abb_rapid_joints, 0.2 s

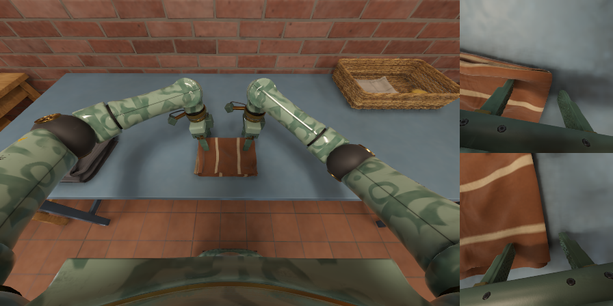R joints 64 12 -54 74 97 -121 -1, 547 -60 21, -5 14 -99, 100 1 -5, 72. L joints 80 23 -82 78 108 -97 -7, 547 91 21, -4 -14 -99, 100 -1 -4, 72. Torso joints 277. Base. Head 0 56. Camera 163 0 499, 56 0 -83, 0 -100 0
T_ROB_R: MoveAbsJ [64.0,11.6,-54.0,74.2,96.8,-121.0,-1.2], vmax, fine, tool0;
T_ROB_R: g_MoveTo 72.1;
T_ROB_L: MoveAbsJ [79.8,22.9,-81.7,77.5,108.3,-97.3,-7.4], vmax, fine, tool0;
T_ROB_L: g_MoveTo 71.6;
Set_torso [276.8];
Set_base [0.0,0.0,0.0];
Set_head [0.1,56.0];

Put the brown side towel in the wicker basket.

T_ROB_R: MoveAbsJ [63.6,11.5,-54.0,74.0,96.1,-120.4,-1.7], vmax, fine, tool0;
T_ROB_L: MoveAbsJ [79.4,22.9,-81.7,77.5,107.8,-96.9,-7.6], vmax, fine, tool0;
Set_base [0.2,0.0,0.0];
